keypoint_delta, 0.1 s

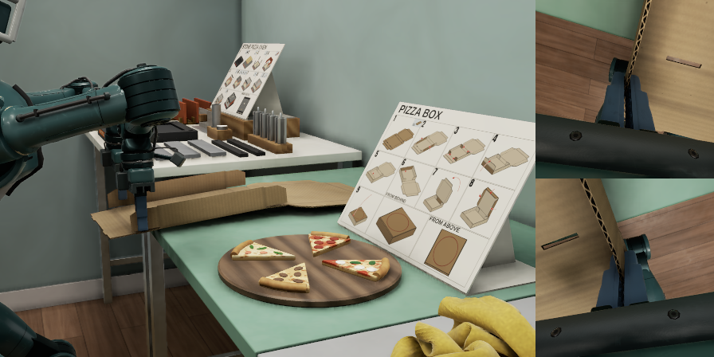R -264 377 1226, 5 99 -11, 34 -12 -93, 2. L -356 366 1444, -4 99 10, 41 10 -90, 4. Base. Camera 1198, 0 22 98, 100 0 0

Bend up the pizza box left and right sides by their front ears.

R515499480479495548469505555 L496511530523493448509505450 B500500500
